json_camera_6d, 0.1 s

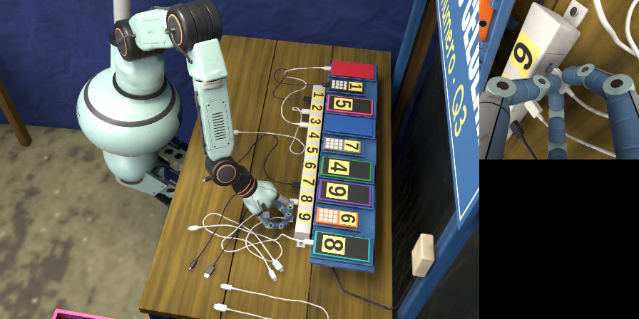R 127 156 1409, 68 54 49, -72 35 60, 7, tips 0 -6 141, 14 4 144, -13 4 144. Base. Camera 1232, -1 -62 -78
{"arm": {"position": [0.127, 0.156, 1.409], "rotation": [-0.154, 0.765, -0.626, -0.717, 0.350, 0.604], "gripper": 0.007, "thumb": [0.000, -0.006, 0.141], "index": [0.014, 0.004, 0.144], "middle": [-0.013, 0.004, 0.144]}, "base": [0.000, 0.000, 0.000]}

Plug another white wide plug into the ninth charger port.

{"arm": {"position": [0.130, 0.156, 1.409], "rotation": [-0.154, 0.765, -0.626, -0.716, 0.350, 0.604], "gripper": 0.000, "thumb": [0.000, -0.006, 0.142], "index": [-0.005, 0.002, 0.135], "middle": [0.006, 0.001, 0.135]}, "base": [0.000, 0.000, 0.000]}
